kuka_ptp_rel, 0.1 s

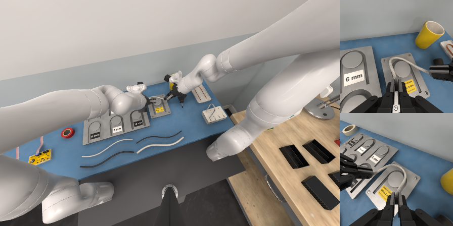R joints 13 6 3 134 -66 26 83, 417 -138 953, 36 47 -80, 61 -77 -17, 6. L joints 76 16 31 122 4 9 -37, 417 -25 952, 49 -32 -81, -33 -93 17, 6. Camera 8 -21 1490, 48 -16 -86, -31 -95 0

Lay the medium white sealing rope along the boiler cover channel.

R: GRIP(0.0)
L: GRIP(0.0)
